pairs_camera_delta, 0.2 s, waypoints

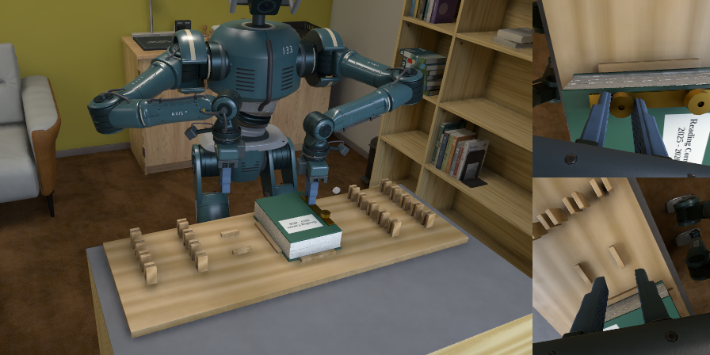R -104 16 1249, -7 88 47, -17 -47 86, 31. L 120 53 1359, -5 88 47, 17 48 -86, 24. Base. Camera 1609, 6 -88 -48

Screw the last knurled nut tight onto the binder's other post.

R: position x=+0 y=+0 z=+0 | L: position x=+1 y=+0 z=+0 rotation rx=-1.3 ry=+24.1 rz=+13.1 grip=-24 | base forward=+0 left=+0 turn_left=+0.0
